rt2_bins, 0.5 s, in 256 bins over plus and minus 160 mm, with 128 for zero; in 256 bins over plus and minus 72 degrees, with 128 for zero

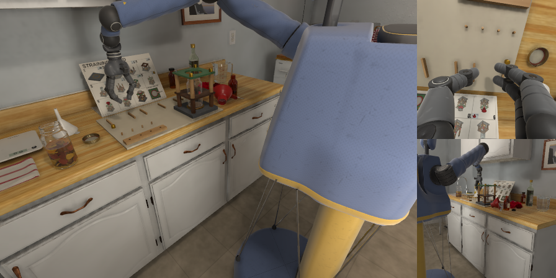R 868 157 1059, -1 2 -100, 20 98 2, 30, tips 0 -27 177, 15 26 178, -15 25 178. Base. Camera -36 776 1426, 48 -71 -52, -84 -54 -2

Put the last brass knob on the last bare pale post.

0 143 177 74 129 128 128 204 128 128 128 128 128 128 128 128 128 128 128 128
